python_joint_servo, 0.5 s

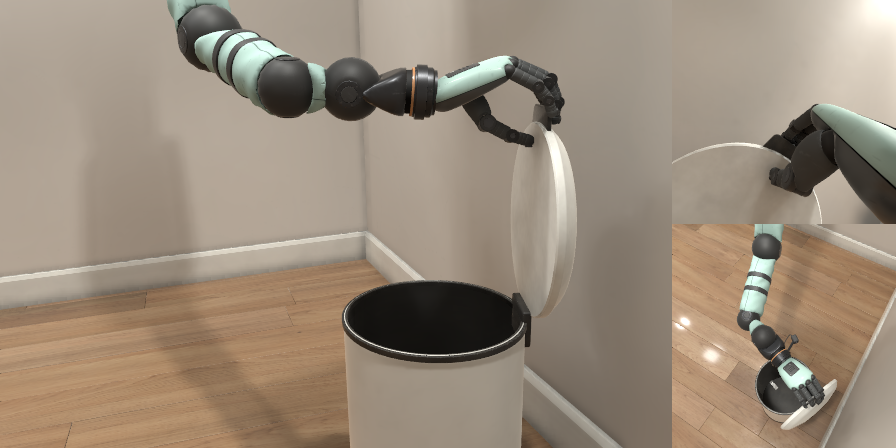R joints -10 27 55 -53 0 -6, 563 356 595, 34 66 -67, 30 60 74, 25, tips 15 25 124, 22 65 125, 5 66 124, -12 62 122, -32 64 110. Torso joints 80. Base. Camera 1151 -156 688, -89 36 -27, 38 92 -5
arm.servo_j([-0.173, 0.468, 0.967, -0.918, -0.008, -0.112])
arm.gripper.move(0.025)
arm.move_thumb(0.015, 0.025, 0.124)
arm.move_index(0.022, 0.065, 0.125)
arm.move_middle(0.005, 0.066, 0.124)
arm.move_ring(-0.012, 0.062, 0.122)
arm.move_little(-0.032, 0.064, 0.110)
torso.move(0.080)
base.move(0.000, 0.000, 0.000)

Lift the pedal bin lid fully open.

arm.servo_j([-0.045, 0.262, 1.271, -0.967, -0.064, -0.033])
arm.gripper.move(0.026)
arm.move_thumb(0.015, 0.026, 0.125)
arm.move_index(0.022, 0.068, 0.125)
arm.move_middle(0.005, 0.068, 0.125)
arm.move_ring(-0.013, 0.068, 0.122)
arm.move_little(-0.033, 0.069, 0.110)
